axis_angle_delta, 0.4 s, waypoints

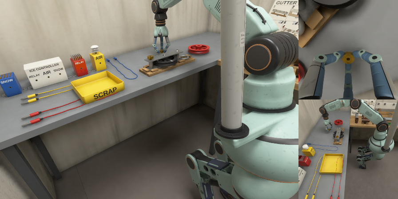R 614 39 845, -1 0 -100, 87 49 -1, 26, tips 0 -21 146, 18 10 145, -18 10 146. Base. Camera -373 559 1180, 78 -32 -53, -42 -90 -8

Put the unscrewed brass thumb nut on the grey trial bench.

position: 0.0 -0.1 -3.0; rotation: 0.01 -0.03 -1.00 13.9; gripper: 1.1; thumb: 0.0 1.2 -0.5; index: -1.4 -0.7 -0.7; middle: 1.5 -1.0 -0.8
base: 0.0 0.0 0.0
